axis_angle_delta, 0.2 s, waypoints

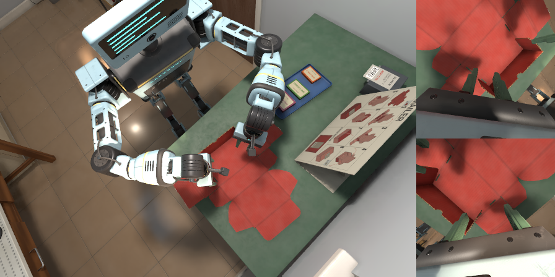R 598 -101 123, 2 18 -98, 85 -53 -8, 80. L 592 60 126, -4 -29 -96, -83 -52 20, 34. Base. Camera 797 -93 966, -36 7 -93, 58 80 -16

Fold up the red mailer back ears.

right position: 2.8 -1.7 -0.8; rotation: -0.09 0.16 -0.98 14.7
left position: 3.0 0.0 -0.5; rotation: -0.11 0.31 0.94 14.5; gripper: 2.9
base: 0.0 0.0 0.0
